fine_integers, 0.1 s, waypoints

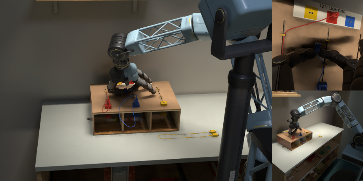R 782 290 123, 37 -18 -91, -1 -98 20, 7, tips 0 -16 158, 30 110 168, 0 14 160, -30 109 168. Base. Camera -853 616 985, 87 -19 -45, -21 -98 2
78232,29039,12308,28930,466,5612,680,0,-1628,15782,3034,10970,16822,0,1382,16021,-3034,10947,16831,0,0,0

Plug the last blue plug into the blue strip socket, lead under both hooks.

80957,28659,12813,28662,-1708,5334,0,0,-1398,15684,3034,10917,16868,0,1017,15878,-3034,10978,16871,72,0,-5
